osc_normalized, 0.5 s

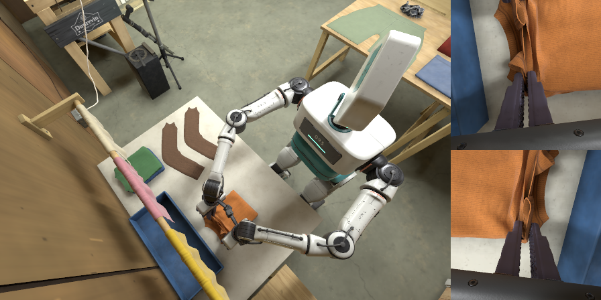R 652 -45 47, 22 14 -97, 96 17 24, 12. L 633 78 48, 23 -16 -96, -97 -16 -20, 7. Base. Camera 655 163 1152, -20 -37 -91, -84 54 -4

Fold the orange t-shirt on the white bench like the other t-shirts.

[0.022, 0.007, -0.005, 0.000, 0.000, 0.000, 0.73, 0.019, 0.006, -0.003, 0.000, 0.000, 0.000, 0.72, 0.000, 0.000, 0.000]
